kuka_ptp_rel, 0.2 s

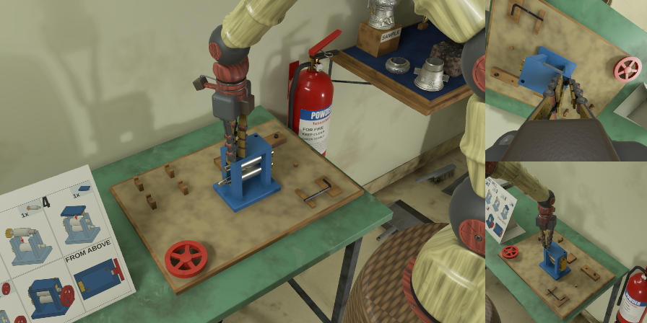R joints 0 14 33 91 -1 41 160, 592 -6 183, 0 -1 -100, -34 94 -1, 15. Torso joints 295. Base. Camera -43 548 880, 56 -51 -65, -69 -73 -2

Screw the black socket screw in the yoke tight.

GRIP(25.7)
